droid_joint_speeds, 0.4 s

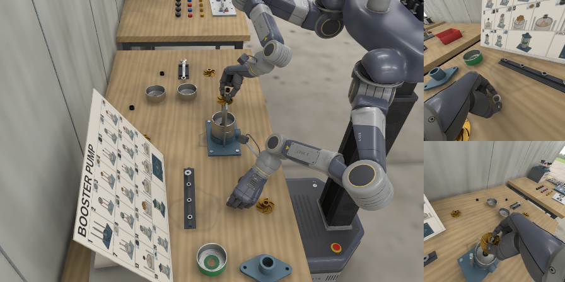R joints 3 105 -98 102 69 -107 161, 456 -1 206, 34 20 -92, 52 -86 0, 9, tips 16 30 124, 15 63 125, 7 45 63, -10 43 56, -22 42 51. L joints 67 77 -124 114 17 -72 142, 456 297 15, 34 -20 -92, -50 -87 0, 7, tips 16 -31 125, 15 -63 125, 7 -44 73, -10 -41 65, -22 -39 59. Torso joints 550. Base. Camera 586 985 959, -6 -71 -70, -100 7 2

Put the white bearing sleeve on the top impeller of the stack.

[-0.04, -0.25, -0.32, 0.02, -0.28, 0.22, 0.15, 1.00, -0.003, -0.002, 0.001, 0.000, 0.000, 0.000, 0.000, 0.000, 0.000, 0.000, 0.000, 0.000, 0.000, 0.000, 0.000, -0.01, 0.00, 0.00, -0.01, 0.01, 0.00, 0.00, 1.00, 0.000, -0.008, -0.004, 0.001, 0.006, -0.001, 0.000, 0.000, -0.006, 0.000, 0.000, -0.006, 0.001, -0.002, -0.006, 0.000, 0.000, 0.000, 0.000]
